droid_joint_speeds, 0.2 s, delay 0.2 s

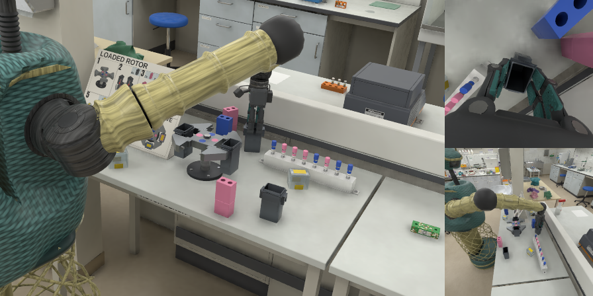R joints 116 23 47 85 120 63 -86, 849 -116 99, 0 0 -100, 75 67 0, 45. Torso joints 591. Base. Camera -518 -1110 881, 68 56 -46, 66 -74 7

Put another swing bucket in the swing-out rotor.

[0.00, 0.00, 0.00, 0.00, 0.00, 0.00, 0.00, 0.67, 0.000, 0.000, 0.000, 0.00]
